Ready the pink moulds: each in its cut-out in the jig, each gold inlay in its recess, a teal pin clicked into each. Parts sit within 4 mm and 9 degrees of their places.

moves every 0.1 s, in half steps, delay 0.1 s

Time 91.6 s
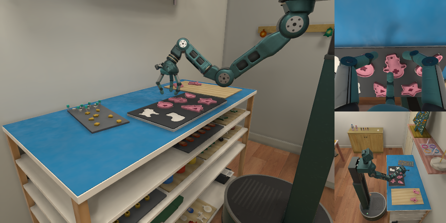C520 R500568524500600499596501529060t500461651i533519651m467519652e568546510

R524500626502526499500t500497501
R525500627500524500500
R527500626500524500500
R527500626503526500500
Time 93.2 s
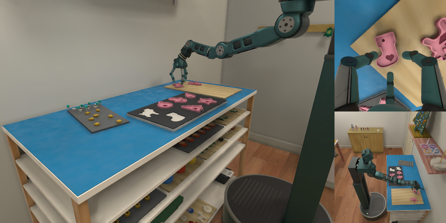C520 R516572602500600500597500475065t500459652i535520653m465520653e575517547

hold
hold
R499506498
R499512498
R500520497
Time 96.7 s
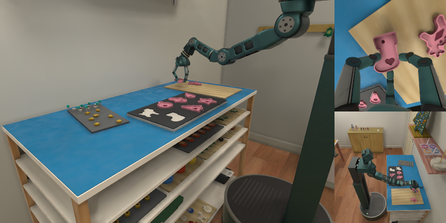C520 R520568598500600500599500488047t500467652i527516652m473516652e578525545

hold
hold
Rt500506498i493495497m506496498
R500502500
hold
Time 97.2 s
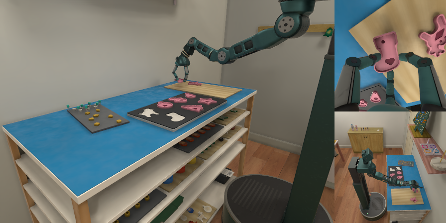C520 R520568598500600500599500488047t500467652i527516652m473516652e578525546

R500502500e500490497
Re502480496
Re504476495
Ri494495498m506496498e504476495
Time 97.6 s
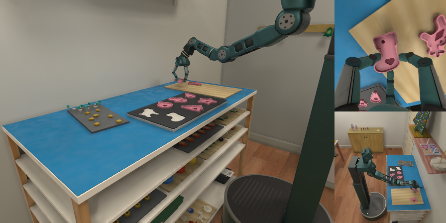C520 R520568598500600499599500488047t500467652i527515652m473516652e578521545

Re502476496
R500498500e502478496
Re500484497
hold
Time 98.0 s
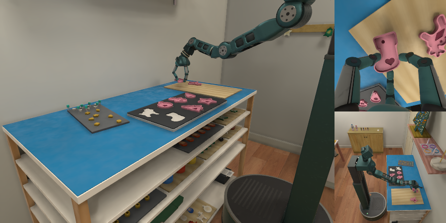C520 R520568598500600500599500488047t500467652i527516652m473516652e579516545

hold
hold
hold
R494496495504492502500i494495498m506495499
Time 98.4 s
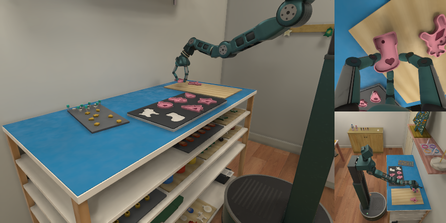C520 R520568598500600500599500488047t500467652i527516652m473516652e579516545

R489496489505482504500i494495498m506495499
R479496476505468504500i494495498m506495498
R469494466505456504500i494495498m506495498
R460496458505442504500i494495498m506495498
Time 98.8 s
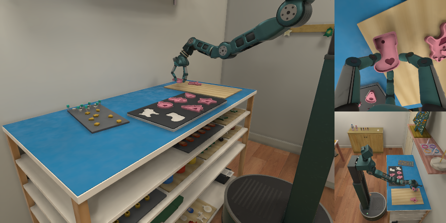C520 R516567593497600504599502511047t500467652i527516652m473516653e577517543

R456496453506434505500i494495498m506495498
R458494449509432505500i494495498m506495498
R460494448511432504500i494495498m506495498
R458494446512432506500i494495498m506495498
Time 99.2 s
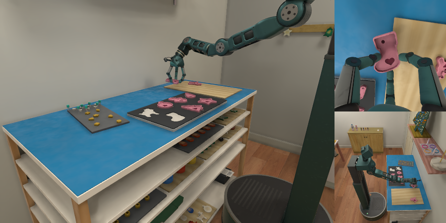C520 R505566581490599508578502563047t500467652i527516652m473516653e572512541

R460492445513432507500i494495498m506495498
R463492445515432506500i494495498m506495498
R463490445516432505500i494495498m506495498
R464492444518434504500i494495498m506495498
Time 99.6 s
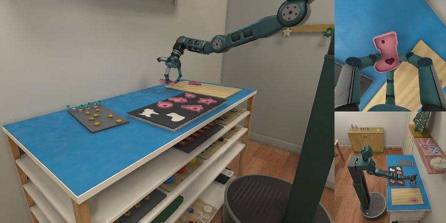C520 R497565571482598512543497590047t500467652i527516652m473516653e566508537

R468494442518434504500i494495498m506495498
R468492442520434503500i494495498m506495498
R469492440521434504500i494495498m505495498
R471494439520434503500i494495498m505495498
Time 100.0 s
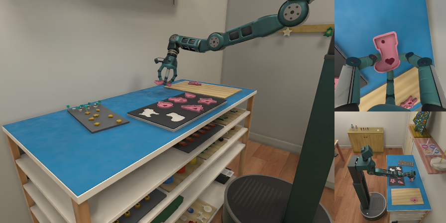C520 R490563558472595515495483598047t500467652i527516652m473516653e560506530

R472496441520434500500i495495498m505495498
R472494441522434498500i495495498m505495498
R475496438522436498500i495495498m505495498
R477498437520436497500i495495498m505495498
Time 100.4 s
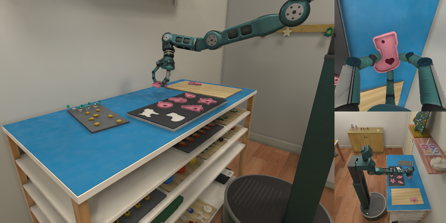C520 R484562545465593515449468580047t500468652i527516652m473516653e554504521

R477498437521436494500i495495498m505495498
R477498437521436494500i495495498m505495498
R479498437522436496500i495495498m505495498
R481498436522436496500i495495498m505494498
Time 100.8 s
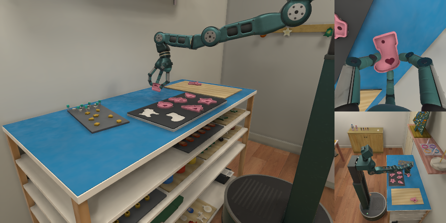C520 R479562532462592512418461541047t500468652i527516652m473516653e548500511

R483498435521436494500t500507498i495495498m505494498
R484500434522436493500i495495498m505494498
R485500435522436493500i495495498m505494498
R487500434521436494500i495495498m505494498
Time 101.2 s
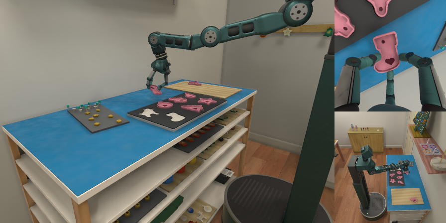C520 R475562517462592508408463491047t500468652i527516652m473516653e545500499

R487500434521436494500i495495498m505494498
R490504435519436493500i495495498m505494498
R490502435519436493500i495495498m505494498
R494504434520436490500i495495498m505494498
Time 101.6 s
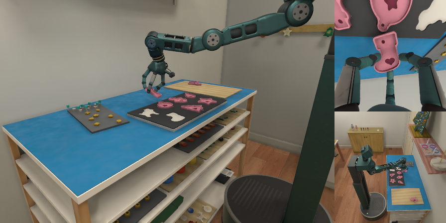C520 R472562503464593504422472444047t500468652i527516652m473516653e545504488

R494504434520436490500i495495498m505494498
R496504432517434489500i495495498m505494498
R496506432516434488500i495495498m505494498
R497506434515434486500i495495498m505494498
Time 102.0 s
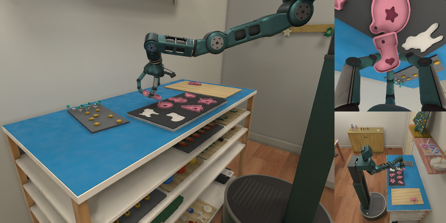C520 R471564488471596501457488411047t500468652i527516652m473516653e546506478

R499506433515434486500i495495498m505494498
R501506433513434487500i495495498m505494498
R504506434513432487500i495495498m505494498
R504506434511432489500i495495498m505494498
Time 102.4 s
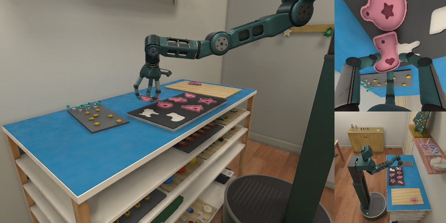C520 R472565472483599499512501401047t500468652i527516652m473516653e548508470

R504506434509432488500i495495498m505494498
R507508434509432488500i495495498m505494498
R510506434507432489500i495495498m505494498
R513504435507432492500i495495498m505494498
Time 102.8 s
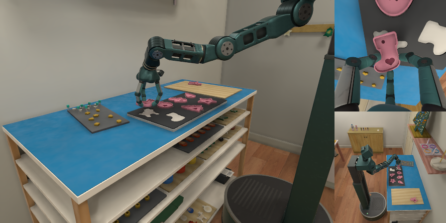C520 R474567459492600499554503416047t500468652i527516652m473516653e551512463

R513504435505432494500i495495498m505494498
R513504442504438495500i495495498m505494498
R511502451504448495500i495495498m505494498
R509504465502462493500i495495498m505494498
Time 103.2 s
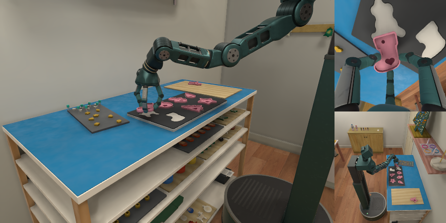C520 R476568447497600500586503449047t500468652i527516652m473516653e555517460

R507502479501476494500i495495498m505494498
R515500496499486496500i495495498m505494498
R528500506499488498500i495495498m505494498
R551500516500484500500i495495498m505494498
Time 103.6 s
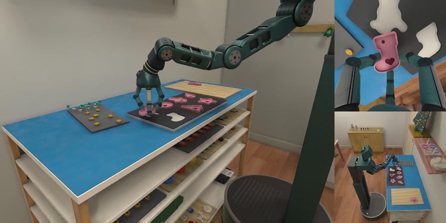C520 R480568444500600500592500462047t500468652i527516652m473516653e557521460

R574500521500476500500i495495498m505494498
R591500526500470500500i495495498m505494498
R600500529500466500500i495495498m505494498
R588504526500470497500i495495498m505494498
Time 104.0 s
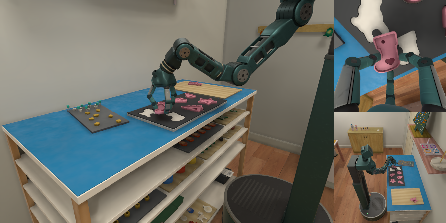C520 R498568449499600500598501482047t500468652i527516652m473516653e572540466

R563508519500478497500i495495498m505494498
R534512512i495495498m505494498
R514516505499496498500i496495498m505494498
R503512500i496494499m505494498
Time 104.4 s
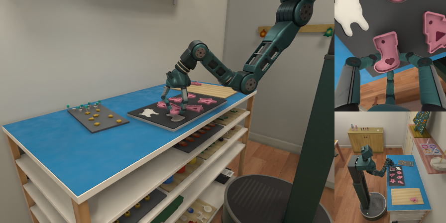C520 R507570452500600500600500493047t500468652i527516652m473516653e579547469

R500506500i495494498m505494498
Ri495494498m505494498
Ri495494498m505494498
Ri495494498m505494498
Ri495494498m505494498
Ri495494498m505494498
Ri495494498m505494498
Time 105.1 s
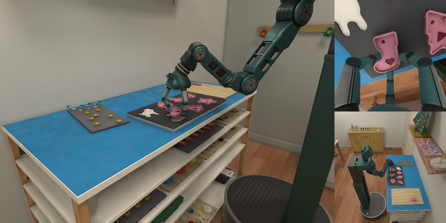C520 R507571452500600499600500493047t500468652i527516652m473516653e579547469

Ri495494498m505494498
Ri495494498m505494498
Ri495494498m505494498
R503504498502498499500i495494498m505494498
R505510496502496499500i495494498m505494498
R506514498i495494498m505494498
R504514499498498501500i495494498m505494498
R502512499i495494498m505494498
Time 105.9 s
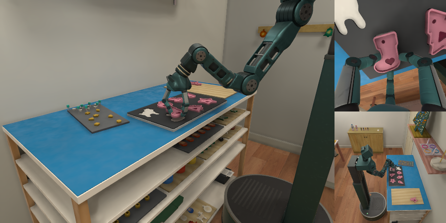C520 R508573452501600500600499495047t500468652i527516652m473516653e580548469

R500510500i495494498m505494498
R500510500i495494498m505494498
R500508500t500505498i496495498m504495498
Rt500502499i498498499m502498499
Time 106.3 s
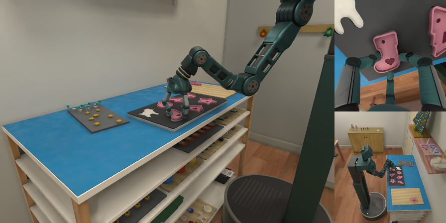C520 R508576452500600500600500495047t500468652i527516652m473516653e581549470

Rt500499500i501500500m499500500
Rt500499500
Rt500498500i502501500m498501500
Rt500498500i502501500m498501500
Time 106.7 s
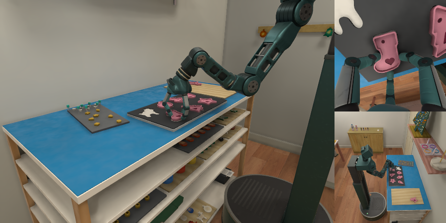C520 R508576452500600499600500495050t500466652i528516652m472516653e581549470

Rt500497500i503502500m497502500
Rt500498500m497502500
hold
hold
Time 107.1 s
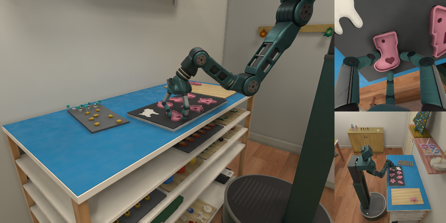C520 R508576452500600500600500495057t500463652i532518652m468519653e581549470

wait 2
R501490502t500496500i504502500m496502500
R500480503t500490500i509505500m491505500
R501468512500502500500t500485500i513508500m487507500
R507462525502506499500t500485500i513508500m487507500
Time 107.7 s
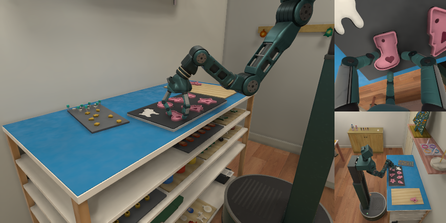C520 R508573452500600499600500495069t500457652i537521653m463521653e580548470

R513472553502514499500
R518488579500520500500
R524496606500526500500
R527500620500530500500
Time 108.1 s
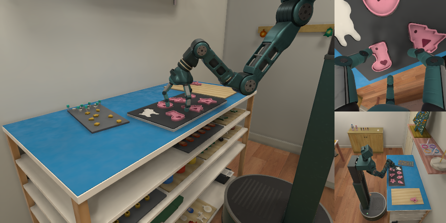C520 R512568465500600500599500483093t500445652i547527653m453527653e581550476

R531500628500532500500
R531500628502532499500
R529500626502532499500
R529500626502532499500
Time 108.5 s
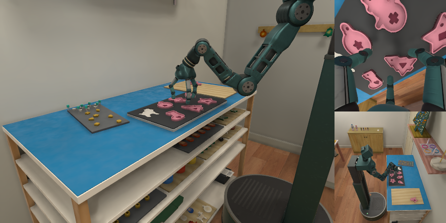C520 R518568493500600500592500460094t500444652i548527653m452528653e585553487

R531500628502532499500
R531500628502534499500
R529500626502534499500
R528500625503532500500
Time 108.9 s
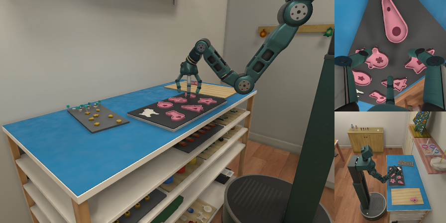C520 R525568521500600499579499438094t500444652i548527653m452528653e587553498

R529500626503532500500
R531500628500532500500
R529500626500532500500
R529500626503532500500
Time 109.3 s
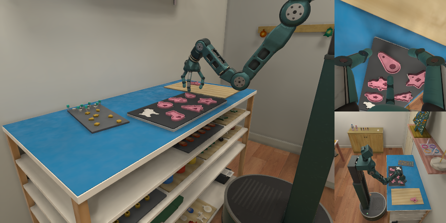C520 R532568548500600499562499421094t500444652i548527653m452528653e588550510

R529498626503532500500
R529498626502532499500
R529500626502532499500
R529500626503532500500
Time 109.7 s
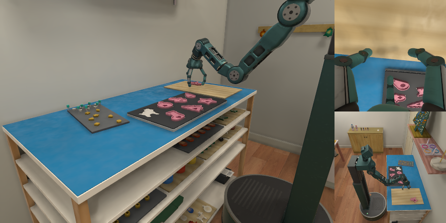C520 R538568576501600499541499409094t500444652i548527653m452528653e587543524

R529500626503532500500
R528498625501532502500
R525498620501532502500
R524500613503528500500
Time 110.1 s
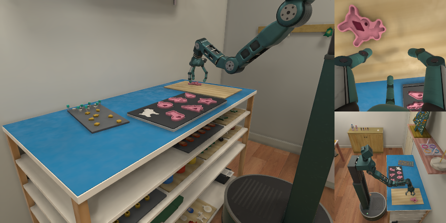C520 R545568603500600499518499402094t500444652i548527653m452528653e586530539

R519506587503522500500
R511512560503516500500
R504518532503508500500
R500518510
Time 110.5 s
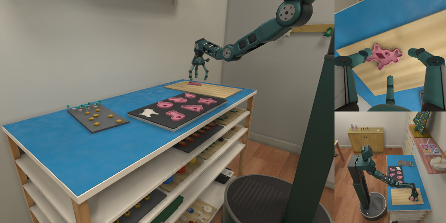C520 R549570620500600499503499400094t500444652i548527653m452528653e585518548

R498512501
hold
hold
R499500498
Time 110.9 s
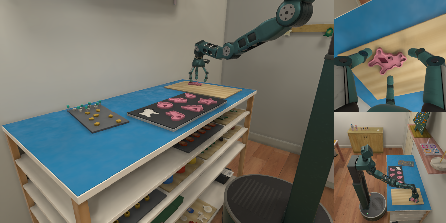C520 R549572621500600500502500400094t500444652i548527653m452528653e586518548

hold
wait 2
R499504498
R497510500
R496520498
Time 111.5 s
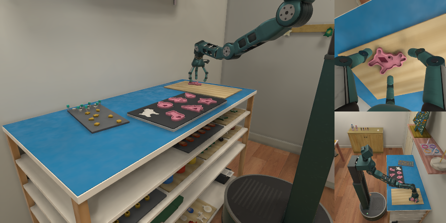C520 R549573621500600500502500400094t500444652i548527653m452528653e585519548

R496524498
R499522498
R500512500
R500504500
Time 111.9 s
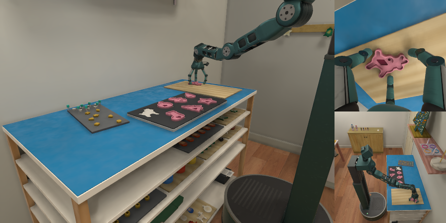C520 R548577620500600500503500400094t500444652i548527653m452528653e585519548

R500502500
hold
Rt500503500i498499500m502499500
Rt500505500i496498500m504498500
Rt500505500
